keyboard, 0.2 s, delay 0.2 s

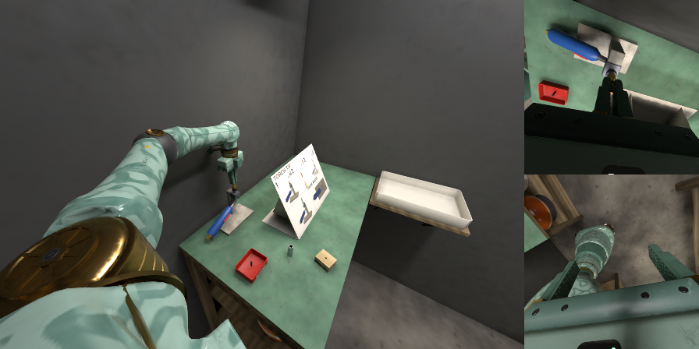R 386 266 -101, 0 100 0, 67 0 -74, 110. L -123 429 651, 2 100 0, 48 -1 87, 6. Base. Head 48 31. Camera 1503, 0 52 85, 100 0 0

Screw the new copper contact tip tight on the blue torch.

L> i1 e21 x6
